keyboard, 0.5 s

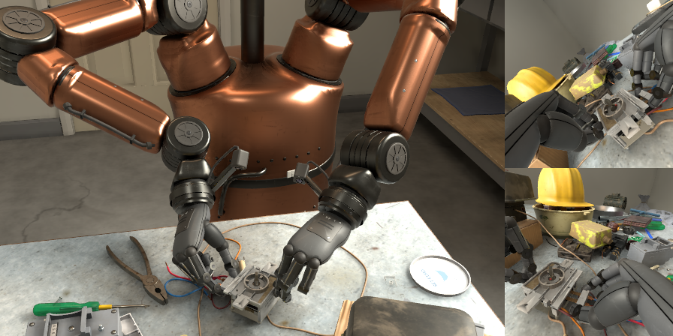R -37 497 528, 60 71 -37, -51 -2 -86, 10, tips 13 23 104, 13 55 105, 5 36 57, -8 34 50. L 39 479 493, -34 92 -20, 46 35 81, 0, tips 13 -34 104, 19 -41 105, 6 -41 105, -8 -35 50. Camera 519, 0 51 86, 100 0 0

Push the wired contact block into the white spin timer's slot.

R> d4 s3 x10
